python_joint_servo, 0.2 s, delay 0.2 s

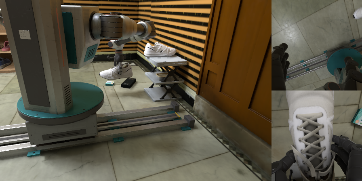R joints 85 22 -109 90 84 -69 40, 620 -119 213, 1 0 -100, 86 51 0, 66, tips 0 -46 145, 23 40 146, 0 38 146, -23 39 146. L joints 166 63 -132 104 -54 111 -54, 356 372 697, 0 0 -100, 0 -100 0, 126, tips 0 76 145, 23 -74 147, 0 -74 147, -23 -74 147. Torso joints 95. Base. Camera -799 -577 695, 89 20 -40, 23 -97 3
right.servo_j([1.479, 0.385, -1.911, 1.576, 1.471, -1.199, 0.694])
right.gripper.move(0.066)
right.move_thumb(0.000, -0.046, 0.145)
right.move_index(0.023, 0.040, 0.146)
right.move_middle(0.000, 0.038, 0.146)
right.move_ring(-0.023, 0.039, 0.146)
left.servo_j([2.900, 1.096, -2.297, 1.818, -0.939, 1.943, -0.940])
left.gripper.move(0.126)
left.move_thumb(0.000, 0.076, 0.145)
left.move_index(0.023, -0.074, 0.147)
left.move_middle(0.000, -0.074, 0.147)
left.move_ring(-0.023, -0.074, 0.147)
torso.move(0.095)
base.move(0.000, 0.000, 0.000)

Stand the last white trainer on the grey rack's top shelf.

right.servo_j([1.644, 0.512, -1.847, 1.735, 1.600, -1.329, 0.687])
right.gripper.move(0.051)
right.move_thumb(0.000, -0.019, 0.140)
right.move_index(0.023, 0.024, 0.144)
right.move_middle(0.000, 0.024, 0.144)
right.move_ring(-0.023, 0.024, 0.144)
left.servo_j([2.909, 1.086, -2.299, 1.806, -0.932, 1.949, -0.946])
torso.move(0.090)
